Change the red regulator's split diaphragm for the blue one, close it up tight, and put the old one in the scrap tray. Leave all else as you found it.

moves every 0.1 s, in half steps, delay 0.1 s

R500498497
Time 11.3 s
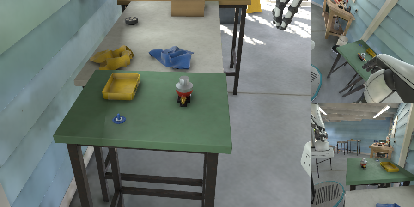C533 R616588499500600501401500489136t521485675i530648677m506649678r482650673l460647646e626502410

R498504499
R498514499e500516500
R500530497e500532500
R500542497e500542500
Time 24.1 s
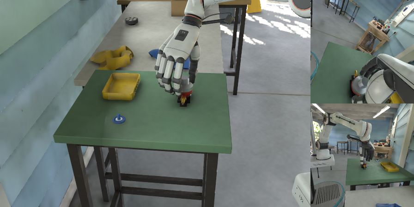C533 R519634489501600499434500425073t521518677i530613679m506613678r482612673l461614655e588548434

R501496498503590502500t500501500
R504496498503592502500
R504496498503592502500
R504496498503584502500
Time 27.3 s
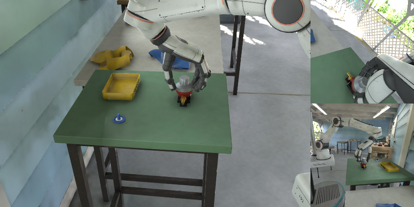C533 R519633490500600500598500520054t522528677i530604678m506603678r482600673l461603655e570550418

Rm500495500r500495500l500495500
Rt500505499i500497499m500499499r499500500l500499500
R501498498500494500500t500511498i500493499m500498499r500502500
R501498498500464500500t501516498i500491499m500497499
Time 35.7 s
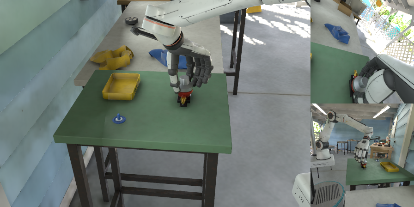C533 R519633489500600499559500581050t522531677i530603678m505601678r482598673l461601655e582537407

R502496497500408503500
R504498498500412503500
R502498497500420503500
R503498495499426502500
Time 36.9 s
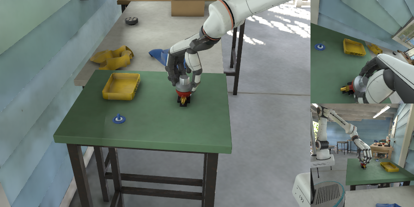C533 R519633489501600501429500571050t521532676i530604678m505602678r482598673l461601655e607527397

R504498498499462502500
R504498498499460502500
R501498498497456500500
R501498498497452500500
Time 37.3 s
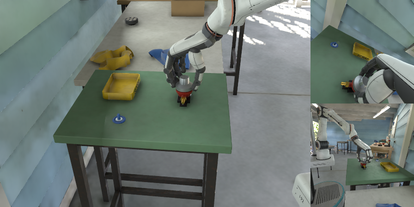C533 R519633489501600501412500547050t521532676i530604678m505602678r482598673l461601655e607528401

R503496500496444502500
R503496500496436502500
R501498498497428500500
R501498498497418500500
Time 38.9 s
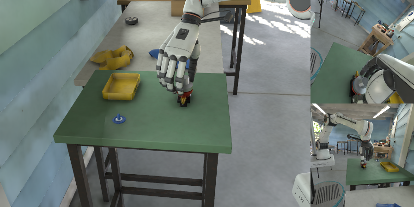C533 R520633489500600500443500418071t520521677i530613678m505612679r482611673l461614656e587550435

R502496497503586500500
R502496497503590502500
R502496497503592502500
R502496497503592502500
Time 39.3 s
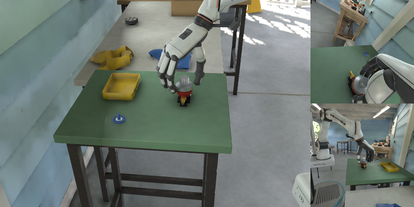C533 R520633489501600499405501467072t521520677i530613678m506613678r482614673l461617655e596538423

R501496496503582502500
R501496496504572501500
R500496497504562501500
R501498498504554501500
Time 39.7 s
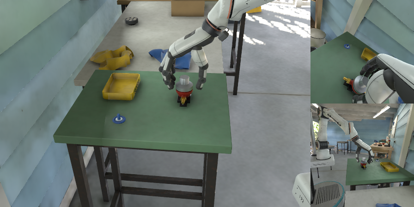C533 R520633489501600499404501527072t521520677i530613678m506613678r482614673l461617655e604530408

R500498497503550500500
R500498497503544500500
R500498497503540500500
R500498497503536500500
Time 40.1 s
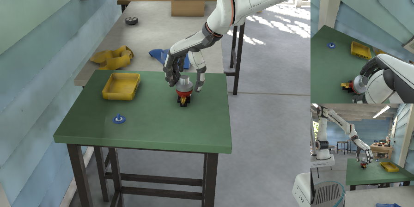C533 R520633489500600499420501559072t521520677i530613678m506613678r482614673l461617655e607528400

R500498497503536500500
R498496499503534500500
R498498499501534498500
R498498499501536498500
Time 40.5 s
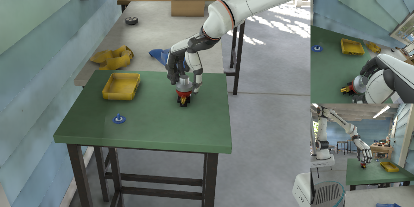C533 R519633489499600499439500579072t521520677i530613678m506613678r482614673l461617655e607527397

R500500497501540498500
R501500498502544497500
R500500500502554497500
R497498500501564498500
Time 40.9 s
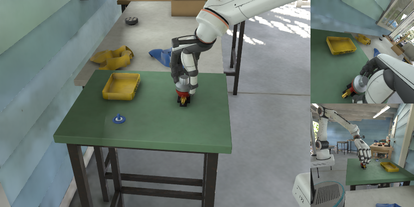C533 R519633489500600499467501594072t521520677i530613678m506613678r482614673l461617655e606527396

R497496500501572498500t500503500i500496500m500497500r500497500l500496500
R500498500502582497500t500504500i500498500m500499500
R500500500502588497500t500501500i500499500r500499500l500498500
R499500502501592496500t500501500i500499500r500499500l500499500
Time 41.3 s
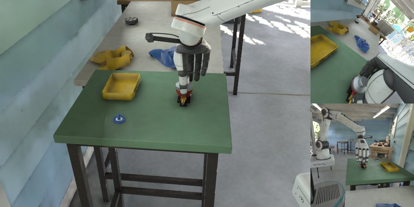C533 R519633489499600500524500597067t521523677i530611678m506612678r482611673l461613655e597530400

R499500502500590497500t500505500i500497500m500498500r500495500l500496500
R498502499500590497500t500503500m500497500r500496500l500495500
R501502498500590497500t500504500i500495500m500496500r500494500l500493500
R501502498498588499500t500504500i500495500m500496500r500494500l500494500
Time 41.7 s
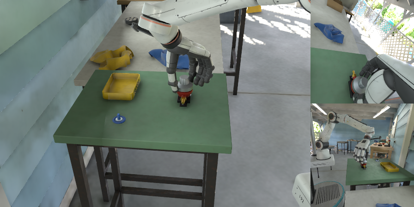C533 R519633489499600501580500560062t521526677i530608678m506610678r482607673l461609655e580539409

R501500498498574499500i500495500m500496500r500494500l500494500
R501500498497542498500t500504500i500495500m500496500r500494500l500494500
Rt500499500i500499500m500496500r500494500l500494500
R501500498m500496500r500494500l501494500
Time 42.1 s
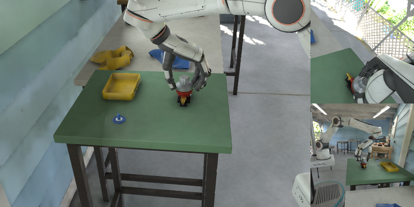C533 R519633490500600500598500520054t521529677i530603678m506605678r482600673l460601655e570550418

Rm500496500r500494500l501495500
R501498498500488500500m500496500r500494500l500495500
R501498498500456500500t500505500i500497500m499500500r500503500l500504500
R501496496500428503500t501511498i500495499m500499499
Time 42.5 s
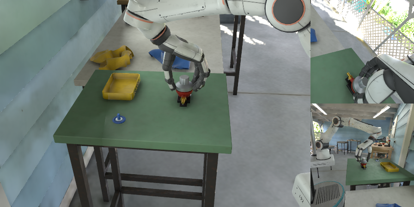C533 R519633490500600499596500528054t521527677i530604678m506602678r482592673l461595655e570550418

R501496496500414503500t501516497i500492498m500498499
R502496497502410501500m501496499
R502494497502410501500t500514497i499490498m500495499r500499500l500499500
R502494497500408503500t500514498
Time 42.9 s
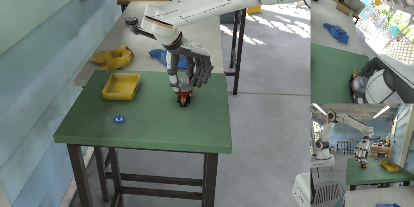C533 R519633489500600499560500580051t522531676i530603678m506602677r482598673l461601655e582538408

R502496497499408502500i499490499
R504496498500410503500
R504496498500418503500
R503496495500426503500
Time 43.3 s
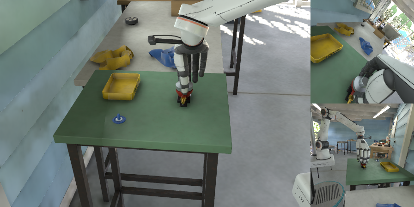C533 R519633489501600499496501600051t522531677i530603678m505602677r482597673l461600655e598529399

R503496495500438503500
R504496498498448503500
R504498498498456503500
R504498498499460502500
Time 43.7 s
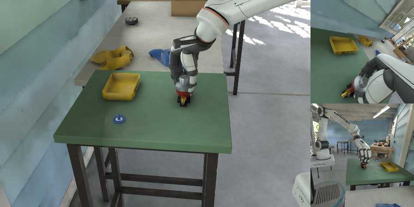C533 R519633489501600500453501588050t521531677i530604678m505603678r482597673l461600655e606527396

R504498498499462502500
R504498498499464502500
R504498498499466502500
R503498500499464502500
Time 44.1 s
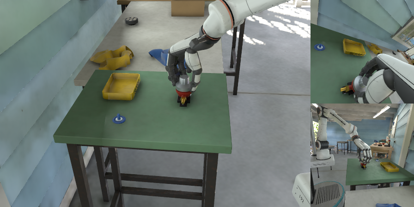C533 R519633489501600500430500571050t521532677i530604678m505603678r482597673l461600655e607527397

R503498500497462500500
R503498500497460500500
R504498498499456502500
R503496500499452502500
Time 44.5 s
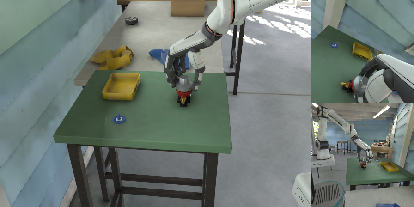C533 R519633489501600501412500548050t521532677i530604678m505603678r482597673l461600655e607528401

R503496500497444500500
R503498500497436500500
R503498500497428500500
R503496500497420500500
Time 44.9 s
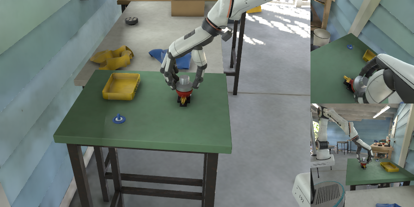C533 R520633489500600501400500505050t521532677i530604678m505603678r482597673l461600655e604531409

R503496500497412500500
R503496500496408499500
R503496500496410499500t500508499i500494499m501496499
R501496498497414498500t500501500i500499500m500499500
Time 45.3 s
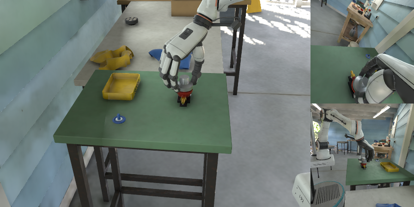C533 R520633489500600501418501443050t521531677i530603678m505603678r482597673l461600655e596539424

R501496498497428498500t500499500i500501500m500501500r500501500l500501500
R501498498497460498500t501499500i500502500m500502500r500502500l500502500
Rt501499500i500503500m500503500r500503500l500503500
Rt500498500i500503500m500503500r500503500l500503500
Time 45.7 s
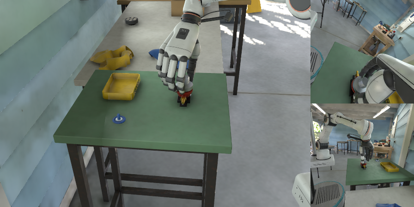C533 R520633489499600501449500414055t521529677i530605679m505604678r482598673l461601655e587550434

Rt500492500i500506500m500507500r500510500l500511500
R501498498500504500500t500490500i500507500m500508500r500514500l500514500
R501498498500532500500t500493500m501506500r500512499l500512500
R501498498500566500500
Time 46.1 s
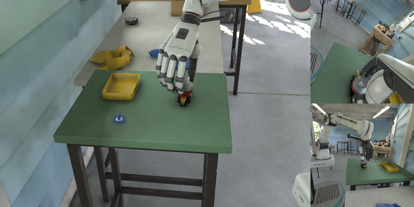C533 R520633489500600500445500416070t521520677i530612679m505612678r482610673l461614655e587550435

R502496497500584500500t501500500
R502496497502588501500
R502496497504592501500
R502496497504592501500
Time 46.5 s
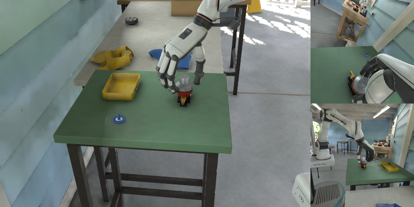C533 R520633489502600499407501464073t521519677i530613679m506614678r482614672l461617655e596539424

R501492496503584502500
R501488496503574502500
R500484497504566501500
R500484497504556501500
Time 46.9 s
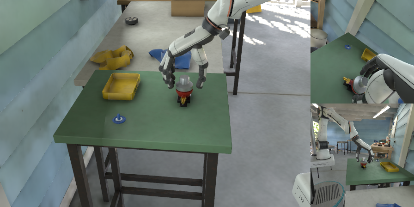C533 R520632489501600498403501524073t522520677i530613679m506614678r482614672l461617655e604530408

R500486497504550501500t500503500i500497500m500498500r500498500l500497500
R500486497503546500500t500508500i500491500m500492500r500492500l500491500
R500486497503542500500t500512500i500487500m500488500r500488500l500487500
R500486497503538500500t500512500i500488500m500488500r500488500l500489500
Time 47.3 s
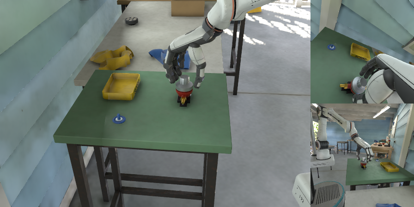C533 R520629489500600499419501559063t522524677i530608679m506609678r482609672l461611655e608527399

R498484499501538498500t500504500m500495500r500495500
R497488498501540498500t500503500m500496500r500497500
R498494499503540500500t500501499i500498499m500499499
R500498497501540498500i500500499m500498500
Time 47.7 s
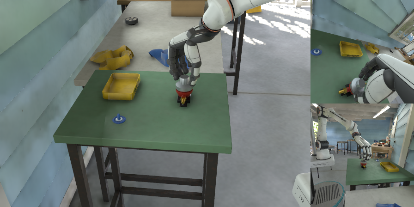C533 R519627489500600499440501580045t522532677i530598679m506600678r482600672l461602655e609527395

R498498499501542498500t500502500
R498498499502548497500i500501500
R500500500502558497500
R499498502501568498500i500501500m500499500l500499500
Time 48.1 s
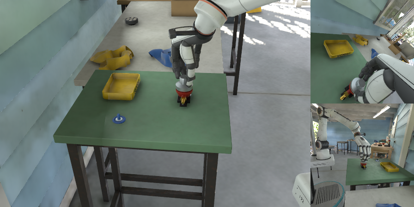C533 R519627489500600499471501596043t522535677i530598678m506598678r482599672l461602655e607527395

R499498502501576498500t500502500r500497500l500498500
R499498502502584497500t500506499i500498500m500498500l500498500
R499500502501590496500t499502500i500498501r500498500
R499500502501592496500t500503499i500499500r500496500l500495500
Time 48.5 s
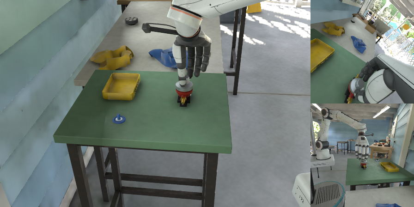C533 R519626489499600500530501595038t522538676i530598678m506597678r482597672l461600655e597530399

R500500500500592497500t500507498i500497499m500497499r500495500l500495500
R500502500500590497500t500504500i500495500m500495500l500495500
R502502501500588497500t500501501i500496500r500496500l500495500
R502502501498586499500t500495501i500497500m500496500r500496500l500495500
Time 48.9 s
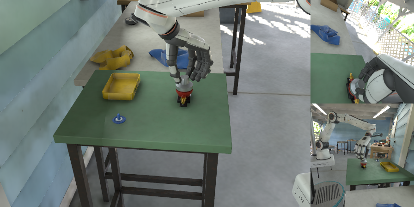C533 R519626490499600501584500554030t521542676i530594678m506593678r482592672l461595655e580539409

R503502500498562499500i500495500m500495500r500496500l500495500
R501502498498528499500i500496500m500495500r500496500l500495500
Ri500496500m500495500r500496500l500495500
Rt500503500i500499500m500499500l500498500
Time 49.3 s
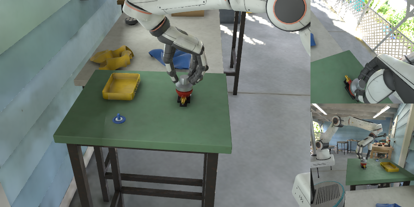C533 R519627490500600500598500521031t521537676i530590678m506589678r482587672l460588655e570549418

Rt501508499i500497499m500498499
Rt501514497i500494498m500497498
R501498498500476500500t501514497i499493498m500496498
R501498498500440500500t501513497i499492498m500494498r500499500l501499500
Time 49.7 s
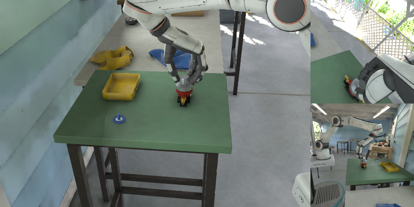C533 R519627490500600500597500523024t522543676i530588678m506588678r482585672l460587655e570549418

R501496496499418502500r500498500l501498500
R501496496499412502500t500512497i500491498
R501496496502410501500r500498500l500499500
R502496494502408501500
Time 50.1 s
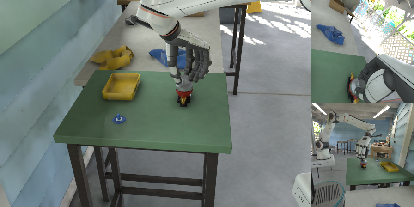C533 R519627490500600499567501574023t523543676i530588678m506587678r482583672l461585655e581538409

R502496494500406503500
R503498495500408503500
R503498495500416503500
R503498495500422503500
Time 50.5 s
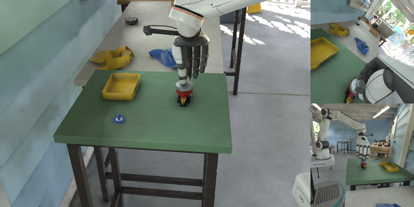C533 R518627489501600500504500600023t523543676i530588678m506587678r482582672l461585655e598529399

R505498496499430502500
R505498496498440503500
R505498496499450504500
R505498496500456503500
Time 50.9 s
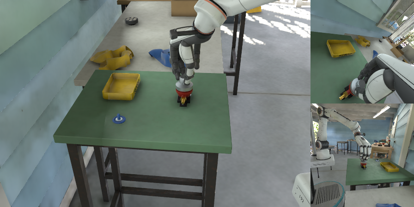C533 R519627489501600500456501590023t523544676i530588678m506587678r482582672l461585655e607527395

R505498496499460502500
R504498498499460502500t498511497
R504498498499460502500
R504498498497460500500
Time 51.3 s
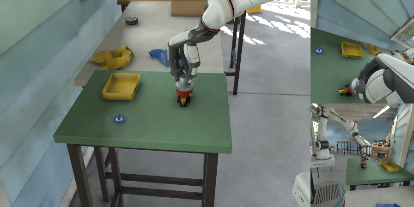C533 R519627489501600501430500572023t522544676i530588678m506588678r482582672l461585655e609527395

R506498499497460500500
R506498499499456502500
R504498498499452502500
R506498499496448502500
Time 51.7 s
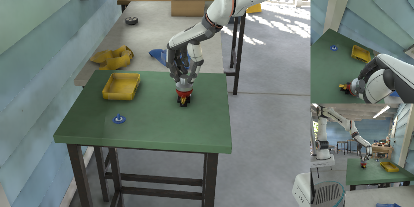C533 R519627489501600501411500546023t522544676i530589678m506588678r482582672l461585655e608527399

R506498499496442502500
R506498499497436500500
R506498499497426500500
R504498501497418500500
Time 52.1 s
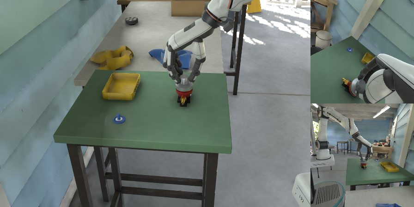C533 R519626489500600501400500502023t522544676i530588678m505588678r482582672l461585655e604530408

R504496501497412500500
R504496501497410500500
R503496502497412498500
R503496502497412498500
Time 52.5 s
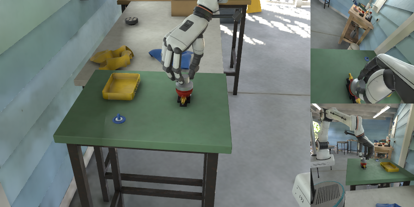C533 R520626489499600502420500440023t521543676i530588678m505588678r482582672l461585655e596538423

R502496501497434498500
R500496500497470498500
R501498498
hold
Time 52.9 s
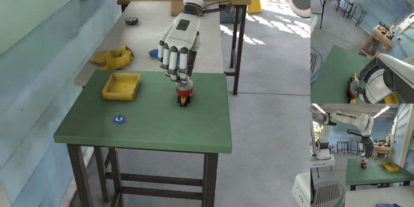C533 R520626489499600501448500414023t521543676i530588678m505588678r482582672l461585655e588548433

Rt501507498i499494498m501495498
R501490498
R501476498
R501458496i500495498m500496499
